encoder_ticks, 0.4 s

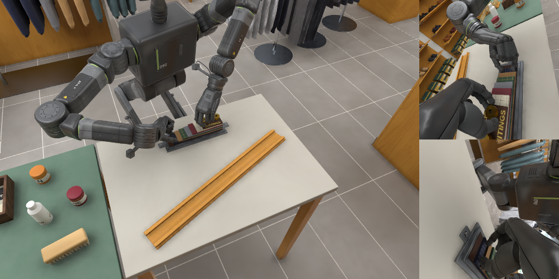R joints 88 66 -84 110 135 -81 -139, 366 -186 33, 17 60 -78, -96 27 0, 12, tips 14 28 124, 15 66 125, 6 43 73, -9 41 65, -21 39 58. L joints 145 9 -136 116 114 -10 17, 405 -56 71, 0 1 -100, -36 93 1, 23, tips 14 -27 124, 24 -67 125, 6 -64 125, -10 -40 66, -21 -39 59. Torso joints 175. Base. Camera 1026 -527 872, -50 40 -76, 63 78 0
3044,2799,1094,3305,3580,1129,461,12,14,28,124,15,66,125,6,43,73,-9,41,65,-21,39,58,3703,2147,506,3372,3345,1938,2241,23,14,-27,124,24,-67,125,6,-64,125,-10,-40,66,-21,-39,59,175,0,0,2048

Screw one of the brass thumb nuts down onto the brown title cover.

3040,2798,1090,3304,3573,1131,459,13,15,28,124,15,67,125,6,43,73,-9,41,65,-21,39,58,3386,2294,824,3216,3482,1539,1624,3,17,-51,117,22,-55,121,5,-54,120,-10,-40,62,-20,-40,55,176,0,0,2048
